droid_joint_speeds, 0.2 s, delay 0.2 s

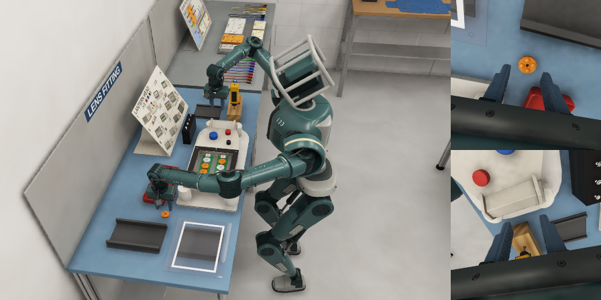R joints 122 54 -108 114 -72 95 -19, 395 -244 203, -2 -9 -100, 97 -23 0, 41. L joints 95 32 -108 57 103 -79 -74, 603 272 65, 0 -1 -100, 99 -13 0, 45. Torso joints 379. Base. Camera 292 1318 1364, 3 -73 -68, -100 -3 -2

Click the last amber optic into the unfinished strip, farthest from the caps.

[0.01, 0.58, 0.10, -0.27, -0.16, 0.25, -1.07, 0.63, 0.00, 0.00, 0.00, 0.00, 0.00, 0.00, 0.00, 0.59, 0.000, 0.000, 0.000, 0.00]
